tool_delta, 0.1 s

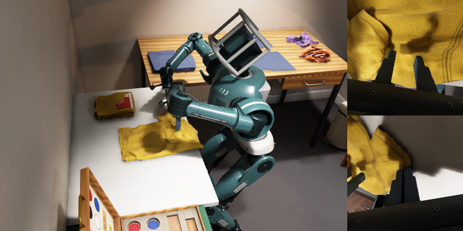R 17 1077 1390, 11 83 -54, -19 55 81, 2. L 63 1066 1242, 6 97 -24, 9 23 97, 31. Base. Camera 1100, 2 63 78, 100 -4 0

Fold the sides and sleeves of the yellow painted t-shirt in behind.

R500500500500500500499 L502504491492503500501 B500500500
